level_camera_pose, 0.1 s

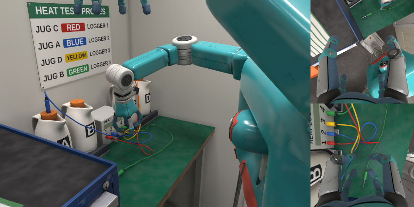R -97 389 819, 7 96 28, 37 24 -90, 45, tips 0 -29 123, 29 0 123, 0 29 123, -29 0 123. L -89 -11 531, 0 100 0, 19 0 98, 126, tips 0 73 123, 73 0 123, 0 -73 123, -73 0 123. Base. Camera 532, 0 34 94, 100 0 0
R476597455507596528537524410045t500500500i500500500m500500500r500500500 L478497383500600500519500598126t500500500i500500500m500500500r500500500 B500500500

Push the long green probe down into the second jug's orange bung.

R475604445504599515533513406045
